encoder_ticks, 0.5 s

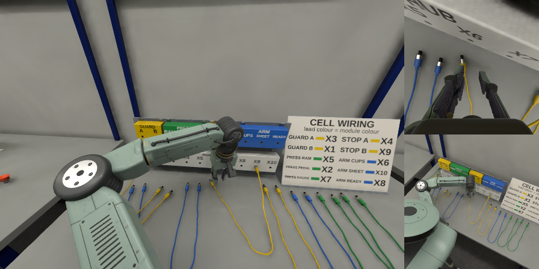R joints -59 106 74 118 -101 -94 -84, 670 -11 60, 18 7 -98, 38 -92 1, 30. Torso joints 573. Base. Camera 247 11 481, 88 11 -46, 12 -99 0
1381,3256,2890,3391,901,974,1090,30,573,0,0,2048

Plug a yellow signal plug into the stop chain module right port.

1371,3260,2890,3389,893,966,1055,30,573,0,0,2048
